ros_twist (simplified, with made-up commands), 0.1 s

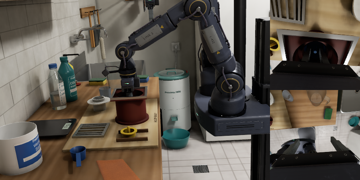R 366 -254 363, 0 0 -100, 0 -100 0, 110. L 467 248 72, 0 0 -100, 0 -100 0, 30. Base. Camera 339 1461 491, 8 -96 -28, -99 -6 -8

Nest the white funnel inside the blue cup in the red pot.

right_twist: {linear: {x: 0.000, y: 0.000, z: 0.000}, angular: {x: 0.00, y: 0.00, z: 0.00}}
right_gripper: {position: 0.110}
left_twist: {linear: {x: 0.014, y: -0.007, z: 0.139}, angular: {x: 0.00, y: 0.00, z: 0.00}}
left_gripper: {position: 0.030}
cmd_vel: {linear: {x: 0.000, y: 0.000}, angular: {z: 0.00}}
